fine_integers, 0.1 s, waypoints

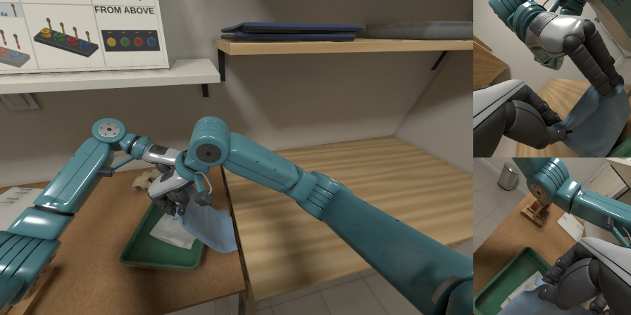R 429 82 210, 0 0 -100, 26 97 -1, 0, tips 15 35 124, 20 48 125, 4 47 125. L 526 56 210, -10 -37 -92, 24 89 -38, 0, tips 15 -36 125, 21 -49 125, 7 -46 125. Base. Head -12 38. Camera 177 -18 553, 77 -16 -62, -21 -98 0
42935,8199,20956,-4116,-31102,75,0,1479,3491,12415,2039,4829,12450,379,4686,12518,52553,5600,21010,-4020,-30060,5943,0,1539,-3617,12508,2114,-4861,12511,711,-4586,12456,0,0,0,-2092,6642

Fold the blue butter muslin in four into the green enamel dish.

43214,9172,21791,-4004,-31132,51,0,1853,6484,11083,1917,3059,11538,513,3754,11965,52903,6541,21816,-3811,-30146,5824,0,1924,-6846,11038,1846,-2714,11461,523,-3700,11964,0,-30,-3,-2118,6643
